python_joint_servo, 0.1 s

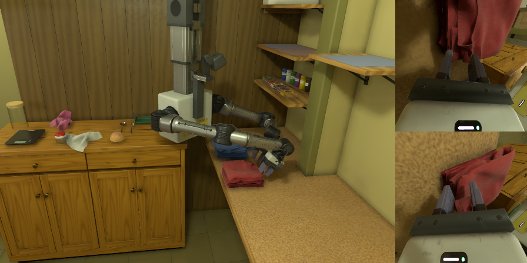R joints 90 -17 -111 34 108 -112 -93, 561 49 92, -36 -42 -83, -50 -66 55, 35. L joints 60 49 -65 113 100 -73 17, 450 140 93, -13 -59 -80, -59 -60 54, 35. Torso joints 411. Base. Camera 1243 -1177 891, -64 66 -39, 71 70 2
right.servo_j([1.563, -0.288, -1.945, 0.594, 1.878, -1.947, -1.630])
right.gripper.move(0.035)
left.servo_j([1.051, 0.862, -1.127, 1.973, 1.737, -1.266, 0.292])
left.gripper.move(0.035)
torso.move(0.411)
base.move(0.000, 0.000, 0.000)

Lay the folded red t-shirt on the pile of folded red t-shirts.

right.servo_j([1.593, -0.253, -1.913, 0.664, 1.883, -1.907, -1.595])
left.servo_j([1.084, 0.864, -1.130, 1.988, 1.712, -1.295, 0.312])
